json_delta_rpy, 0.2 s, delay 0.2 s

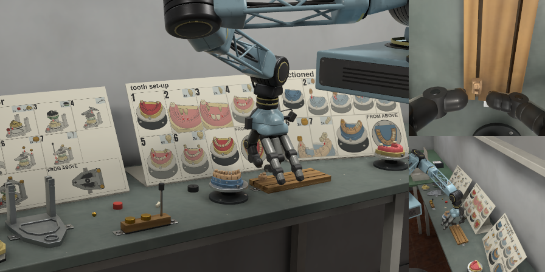R 512 -24 50, 6 -2 -100, -96 27 -6, 21, tips 0 -23 158, 30 125 157, 0 21 160, -30 125 157. Camera -631 1381 600, 68 -69 -25, -71 -70 1

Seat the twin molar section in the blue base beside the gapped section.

{"arm": {"position": {"x": 0.0, "y": 0.2, "z": -9.7}, "rotation": {"roll": 0.0, "pitch": 0.0, "yaw": -0.3}}}
